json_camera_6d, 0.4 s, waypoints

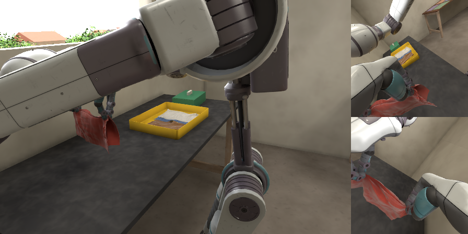R -436 -38 1062, 4 94 34, -51 31 -80, 0, tips 18 43 152, 27 59 153, 6 63 153. L -272 -11 968, 4 94 35, -51 32 -80, 0, tips 20 -45 153, 30 -61 154, 6 -59 152. Base. Camera 565, -3 -94 -35
{"right": {"position": [-0.436, -0.038, 1.062], "rotation": [0.860, 0.143, -0.489, -0.509, 0.308, -0.804], "gripper": 0.000, "thumb": [0.018, 0.043, 0.152], "index": [0.027, 0.059, 0.153], "middle": [0.006, 0.063, 0.153]}, "left": {"position": [-0.272, -0.011, 0.968], "rotation": [0.858, 0.151, -0.491, -0.513, 0.317, -0.798], "gripper": 0.000, "thumb": [0.020, -0.045, 0.153], "index": [0.030, -0.061, 0.154], "middle": [0.006, -0.059, 0.152]}, "base": [0.000, 0.000, 0.000]}

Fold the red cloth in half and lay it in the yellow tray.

{"right": {"position": [-0.436, -0.038, 1.062], "rotation": [0.860, 0.144, -0.489, -0.509, 0.307, -0.804], "gripper": 0.000, "thumb": [0.024, 0.063, 0.145], "index": [0.029, 0.045, 0.148], "middle": [0.006, 0.058, 0.150]}, "left": {"position": [-0.272, -0.011, 0.968], "rotation": [0.858, 0.151, -0.491, -0.513, 0.317, -0.798], "gripper": 0.000, "thumb": [0.024, -0.068, 0.144], "index": [0.029, -0.045, 0.147], "middle": [0.006, -0.055, 0.150]}, "base": [-0.014, -0.065, 0.001]}
